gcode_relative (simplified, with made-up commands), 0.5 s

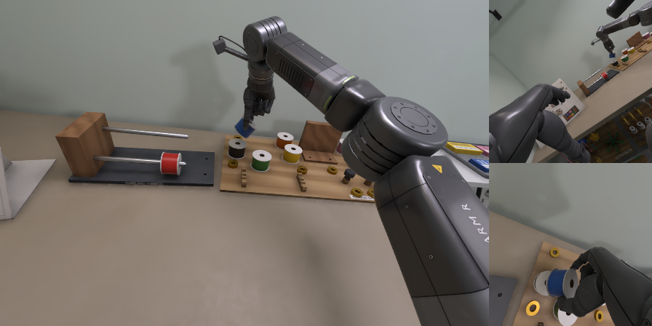R 726 -292 916, -19 16 -97, 77 -59 -25, 32, tips 15 15 124, 15 79 125, 7 44 63, -10 41 57, -22 41 51. L 200 331 1066, 45 -21 -87, -79 37 -50, 96, tips 15 12 123, 21 -106 124, 4 -106 125, -13 -107 122, -28 -104 102. Base. Head -24 20. Camera 241 -37 1171, 71 -39 -59, -39 -91 13

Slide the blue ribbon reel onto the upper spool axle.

T1 G91 G1 X-4.4 Y30.9 Z3.2 A19.2 B-4.3 C-2.1 S17.3
T1 M100 (middle) 0.0 0.8 -0.9
T1 M100 (ring) 0.0 2.2 -1.9
T1 M100 (little) -0.5 1.3 -1.0
T2 G91 G1 X0.0 Y-0.4 Z0.1
